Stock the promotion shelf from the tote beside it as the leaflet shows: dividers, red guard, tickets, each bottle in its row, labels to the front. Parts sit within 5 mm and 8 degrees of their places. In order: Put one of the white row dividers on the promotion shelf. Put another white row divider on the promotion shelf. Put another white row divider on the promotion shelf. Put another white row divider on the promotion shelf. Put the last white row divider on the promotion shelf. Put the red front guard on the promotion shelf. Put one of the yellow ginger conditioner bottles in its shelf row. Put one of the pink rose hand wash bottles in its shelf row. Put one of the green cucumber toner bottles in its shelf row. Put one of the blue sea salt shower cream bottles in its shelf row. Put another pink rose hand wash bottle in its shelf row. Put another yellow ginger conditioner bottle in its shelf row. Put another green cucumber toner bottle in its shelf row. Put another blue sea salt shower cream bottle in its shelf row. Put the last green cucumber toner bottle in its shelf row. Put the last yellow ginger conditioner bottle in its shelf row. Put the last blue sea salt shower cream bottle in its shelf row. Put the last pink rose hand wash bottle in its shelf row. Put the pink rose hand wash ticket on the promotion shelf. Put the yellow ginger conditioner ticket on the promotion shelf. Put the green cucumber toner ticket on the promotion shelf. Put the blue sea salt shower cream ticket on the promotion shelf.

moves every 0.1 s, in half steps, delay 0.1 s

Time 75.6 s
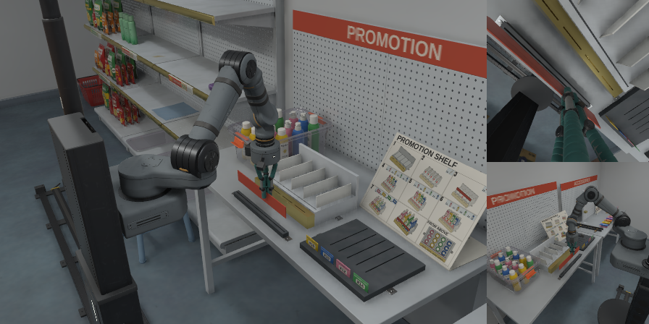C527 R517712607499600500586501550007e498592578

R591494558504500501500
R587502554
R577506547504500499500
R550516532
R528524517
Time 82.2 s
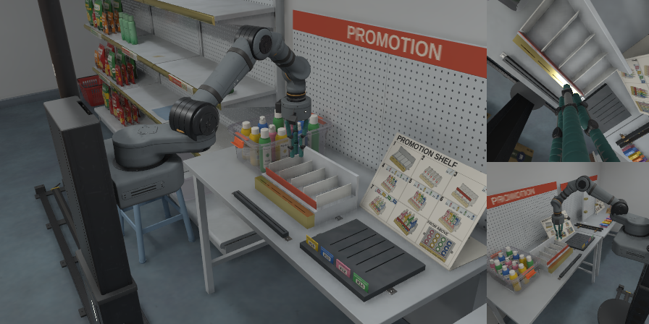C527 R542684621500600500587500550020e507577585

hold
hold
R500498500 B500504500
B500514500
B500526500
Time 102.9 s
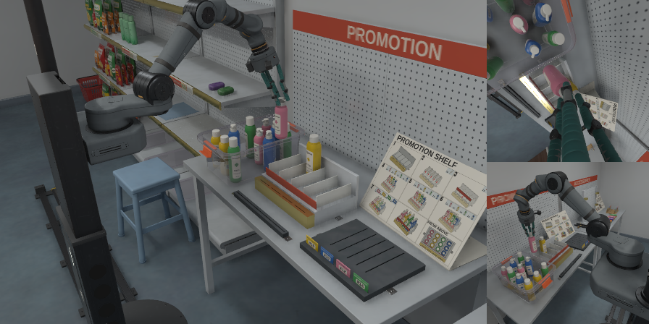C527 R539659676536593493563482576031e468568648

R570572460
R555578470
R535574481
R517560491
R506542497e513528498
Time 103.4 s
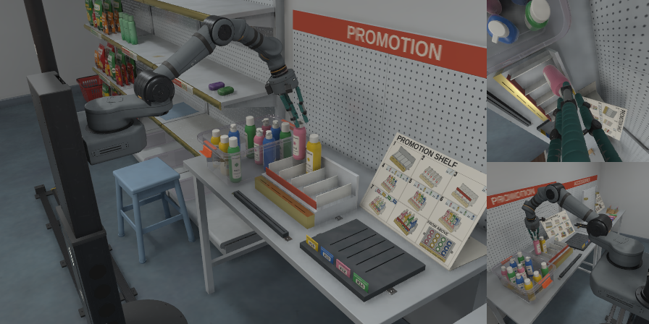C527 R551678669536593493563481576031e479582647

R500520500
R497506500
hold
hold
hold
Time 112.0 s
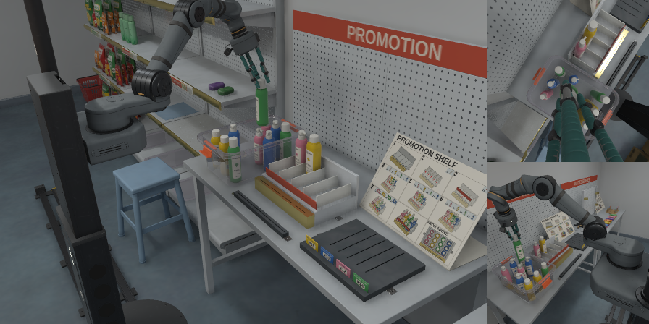C527 R519644699537592490523481404038e455567663

R551488405e527484429
R554488405
R553488406500498500500
R551488407499494499500
R550488406499490499500
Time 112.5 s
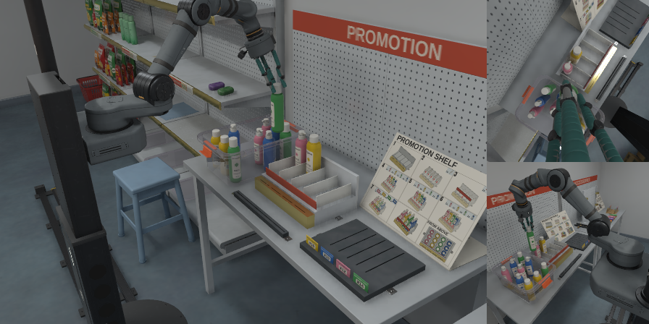C527 R532641676537592491525481405038e461562644

R551488405499486501500
R551488405499484501500
R553490406500482500500
R551494407500482497500
R547512412500484497500
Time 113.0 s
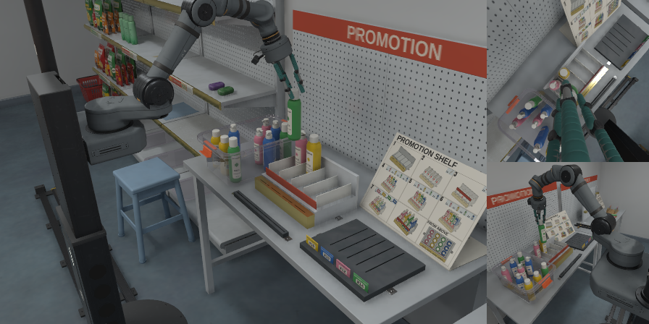C527 R546639651538592497539481410038e467560626

R544536420499482499500
R547558437499482501500
R555574456500484500500
R563578481500484500500
R566576501499484499500
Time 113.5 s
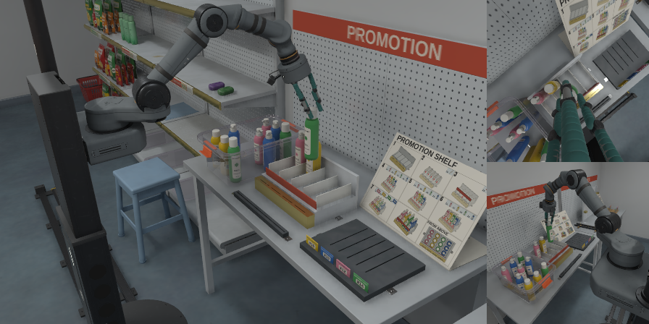C527 R560656635537593503554481418038e479570617

R557574511499488499500
R543570511500494497500
R521554507
R506536503
R497518503
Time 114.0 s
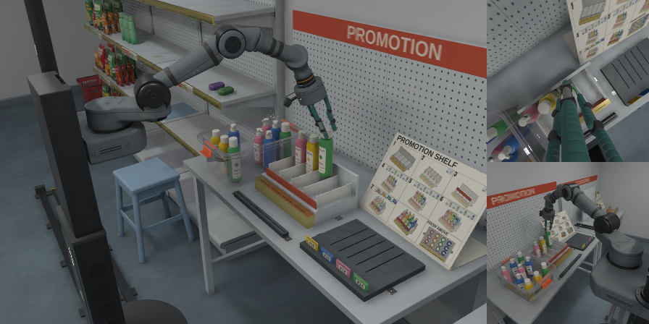C527 R570673637538592505558480421038e489584619

hold
hold
R500496503500498500500
R500496500
hold
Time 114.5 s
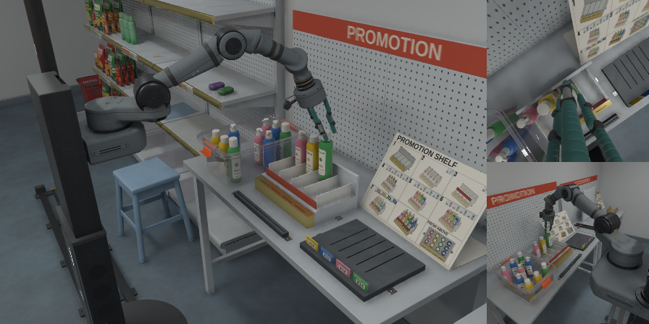C527 R570673637538592505559480421038e489584619

hold
hold
R500510503500502500500
R503520506503504500500
R503526506
R504524501500502500500
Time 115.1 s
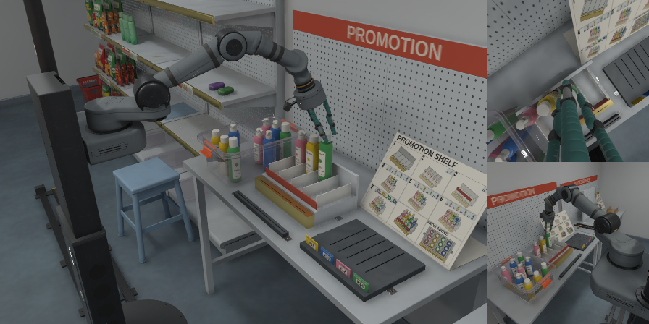C527 R570677638538592506557481420038e490587619

R501522501
R501516501
hold
R499504499
hold
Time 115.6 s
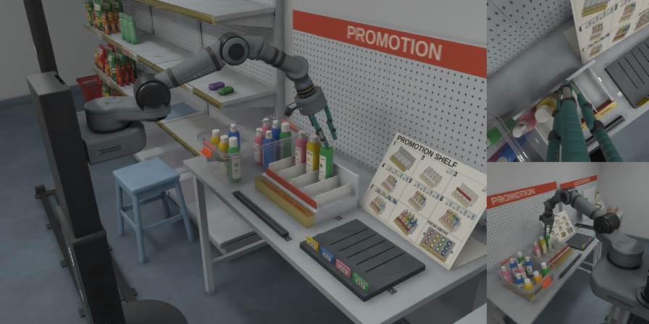C527 R571681638538592505557481420038e491589620

hold
R500500500500500500500
hold
hold
hold
R500498500
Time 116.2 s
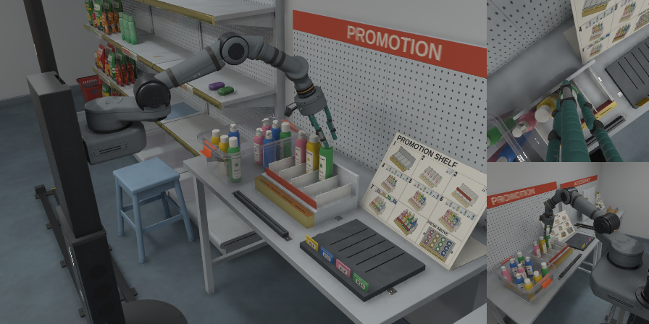C527 R571681638538592505557481420038e491589620

hold
hold
hold
R500500500500500500515
hold
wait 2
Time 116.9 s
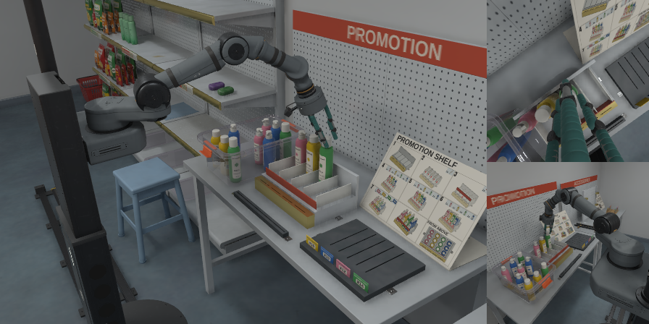C527 R571681638538592505557481420050e491589620

hold
hold
R500496500
R500480500
R497462506
R485452527
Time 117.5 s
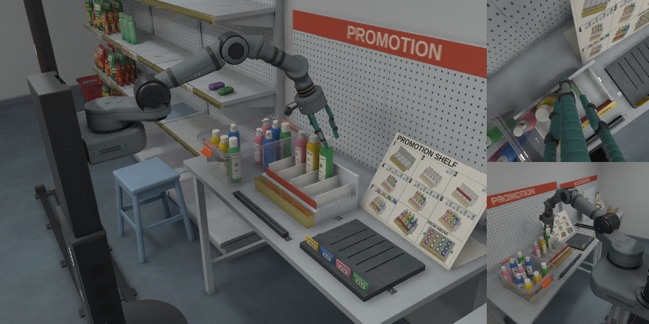C527 R571678638538592505557481420053e490587620

R472456554500502500500
R460482581500506500500
R453508600500510500497
R452522604501512499500
R450522602503514497500
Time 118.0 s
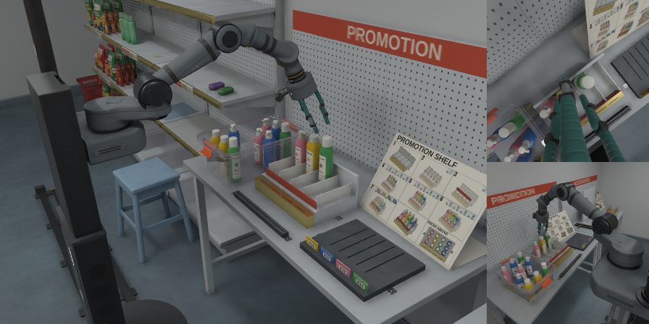C527 R561673660539592504551481416050e483581634

R450520600503516497500
R449518601503516497500
R450520602503516497500
R452520601503516497500
R450520600504516496500
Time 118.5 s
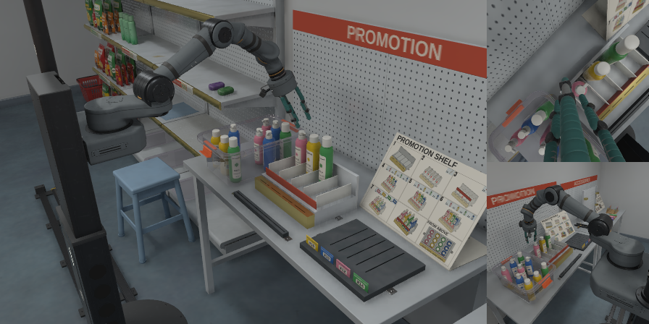C527 R548678687542591500538482409050e476584655

R449520601504516496500e465534570
R452520601504514496500
R453520600504514496500
R456518591503510497500
R460516581501506499500
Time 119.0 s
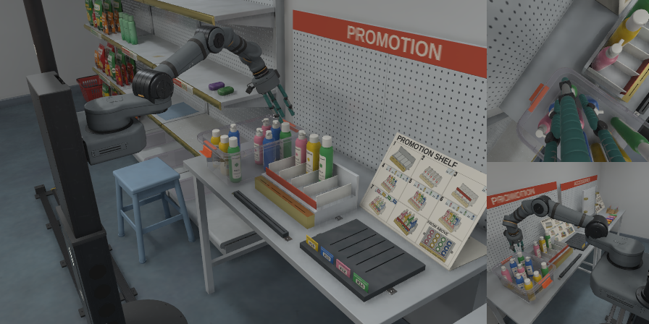C527 R536683712545589497525484404050e467595675

R470512563
R479508541
R493504518501500499500
hold
hold
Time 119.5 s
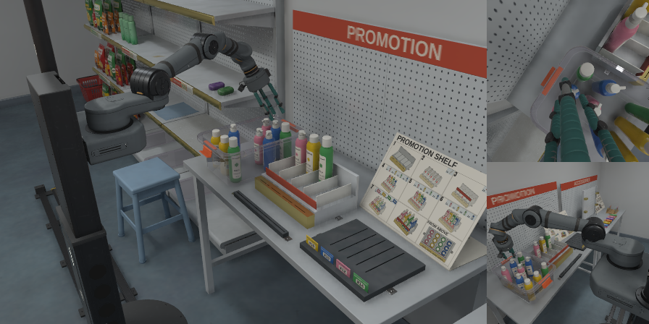C527 R530686724545589496523485404050e463600682

R499500501
R499500501
hold
R499508499
R497520497499502499497
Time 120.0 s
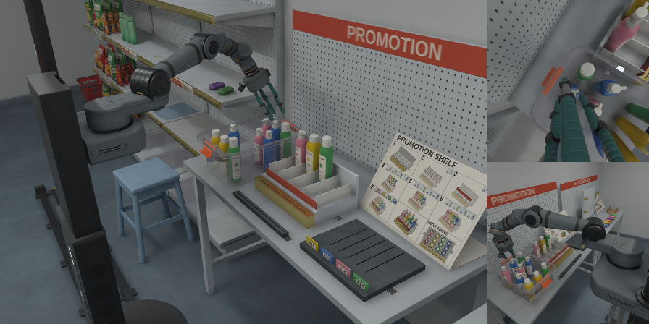C527 R530686724546589497523485404050e463600682

R499532499
R499540501500500500497
R500538500
R499530499
R500518500
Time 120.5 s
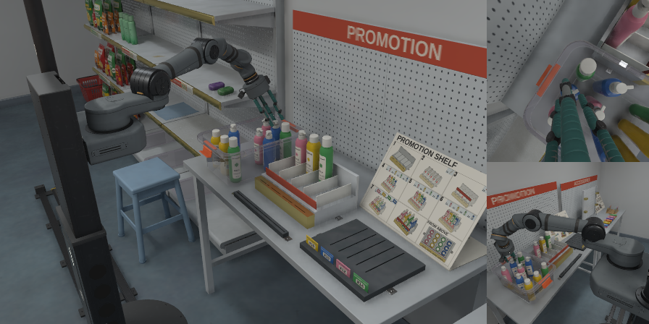C527 R529695724546589496522484404046e463606683

hold
R500502500
hold
R500500500500500500460
R500500500500500500460
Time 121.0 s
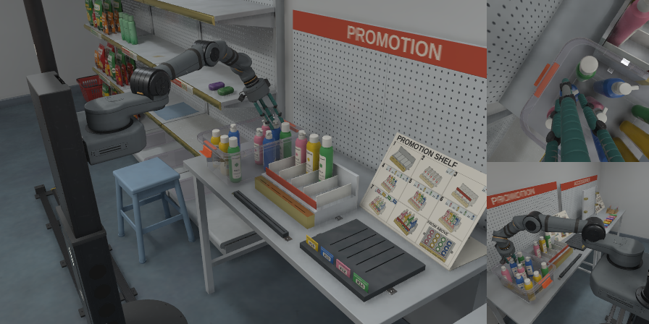C527 R529696724546589496522484404046e463607683

R500502500500500500460
R500502500500500500460
hold
hold
R500480500
